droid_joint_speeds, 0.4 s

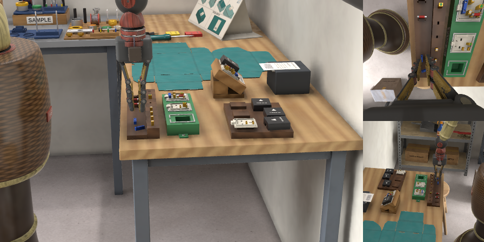R joints 7 9 43 109 1 18 75, 446 -47 67, 1 0 -100, 99 13 1, 12. Torso joints 226. Base. Camera 569 -1565 603, 0 93 -36, 100 0 -1

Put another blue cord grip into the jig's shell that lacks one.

[0.02, -0.01, 0.00, 0.02, 0.03, 0.00, 0.04, 0.91, 0.000, 0.000, 0.000, 0.000]
